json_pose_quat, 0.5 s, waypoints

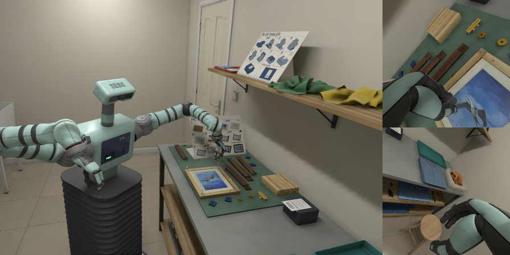R 408 -357 1153, 0 0 -100, 100 3 0, 33, tips 13 17 105, 20 62 105, 6 62 105. L 492 398 997, -26 -28 -92, -53 -76 38, 0, tips 13 -33 104, 20 -43 106, 5 -44 105. Base. Camera 1068 -812 1635, -50 80 -33, 84 54 5
{"right": {"position": [0.408, -0.357, 1.153], "rotation": [0.000, -0.696, -0.718, 0.000], "gripper": 0.033, "thumb": [0.013, 0.017, 0.105], "index": [0.020, 0.062, 0.105], "middle": [0.006, 0.062, 0.105]}, "left": {"position": [0.492, 0.398, 0.997], "rotation": [0.178, 0.934, -0.298, -0.082], "gripper": 0.000, "thumb": [0.013, -0.033, 0.104], "index": [0.020, -0.043, 0.106], "middle": [0.005, -0.044, 0.105]}, "base": [0.000, 0.000, 0.000]}

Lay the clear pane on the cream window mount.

{"right": {"thumb": [0.013, 0.017, 0.104], "middle": [0.006, 0.061, 0.105]}, "left": {"position": [0.522, 0.434, 0.938], "rotation": [0.290, 0.900, -0.305, -0.111], "thumb": [0.016, -0.046, 0.100], "index": [0.019, -0.039, 0.104], "middle": [0.005, -0.041, 0.104]}}
